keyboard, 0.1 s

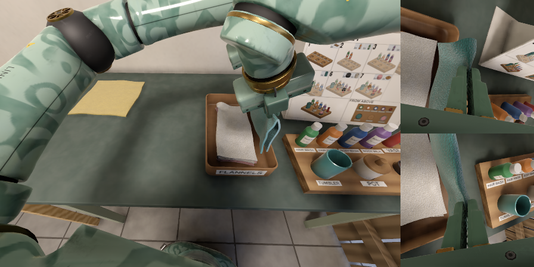R 163 224 241, 46 85 26, 88 -47 -3, 4. L 169 224 414, 46 83 31, 88 -47 -3, 4. Base. Head 14 52. Camera 1243, 0 78 62, 100 0 0

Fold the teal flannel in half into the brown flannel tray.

R> x2 L> x2
